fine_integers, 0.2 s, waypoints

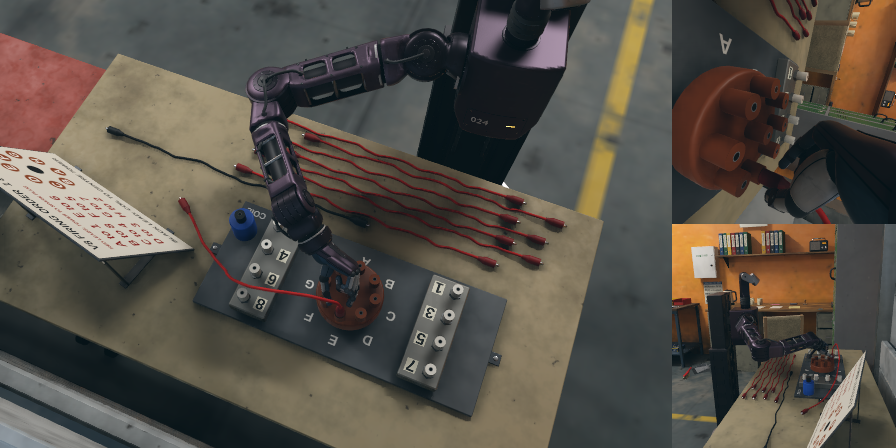R 534 -232 110, 79 9 -61, -18 98 -8, 13, tips 12 22 104, 12 59 106, 6 36 60, -9 35 52, -18 34 47. Base. Camera 854 -160 1178, -40 -10 -91, -22 98 -1
53370,-23207,10992,-2445,22082,77,1330,1154,2166,10420,1230,5905,10576,577,3607,5953,-861,3477,5192,-1805,3373,4678,0,0,0

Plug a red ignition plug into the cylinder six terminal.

51134,-23407,12238,-2461,22065,91,1283,1191,2156,10454,1219,5830,10596,477,3607,6153,-869,3399,5458,-1715,3246,4871,-2,17,3
